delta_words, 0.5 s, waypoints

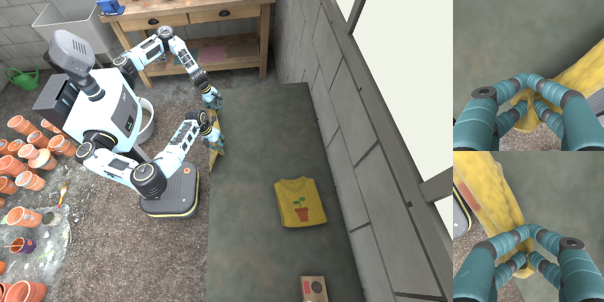R -133 877 541, 27 96 -1, 92 -26 -29, 0, tips 18 -4 131, 19 5 133, -19 7 130, -19 -10 131. L -155 918 824, 27 96 0, -58 16 -80, 0, tips 19 3 130, 19 -5 132, -19 -6 130, -19 12 131. Base. Camera 1805, -10 86 50, 99 11 0

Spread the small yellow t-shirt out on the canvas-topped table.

R right 31 down 9 near 1 tipright 4t500529479i500457462m500463470r500539469 L right 30 down 5 tipright 5t500473480i500542463m500537469r500460470
